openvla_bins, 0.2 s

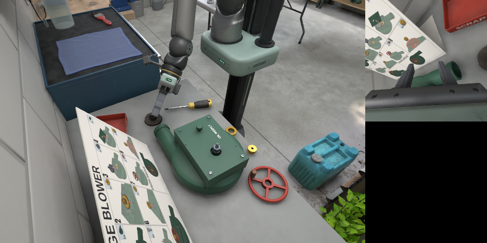R -88 -32 684, -37 93 6, -14 -11 98, 51. Camera 629, -2 -67 -74

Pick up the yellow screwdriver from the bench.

145 107 140 107 121 153 119
